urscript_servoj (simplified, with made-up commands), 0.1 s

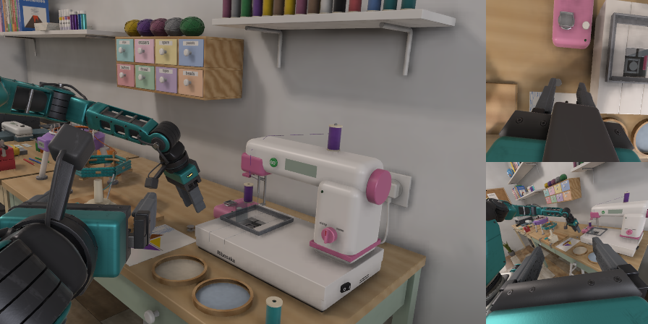R joints 24 20 0 107 -73 88 -48, 413 -98 305, -4 100 -7, 100 3 -2, 94. L joints 34 77 -47 96 -125 66 -118, 456 513 85, 33 27 -91, 62 -78 -1, 42. Torso joints 178. Camera 556 -526 470, 2 97 -25, 100 -1 4
right: servoj([0.4235, 0.3482, -0.0012, 1.8722, -1.2675, 1.5401, -0.8434])
right: rq_move(0)
left: servoj([0.5864, 1.3470, -0.8228, 1.6837, -2.1750, 1.1444, -2.0673])
left: rq_move(140)
set_torso([0.178])

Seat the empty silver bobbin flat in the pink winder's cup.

left: servoj([0.5347, 1.3660, -0.8440, 1.6545, -2.1661, 1.0572, -2.0873])
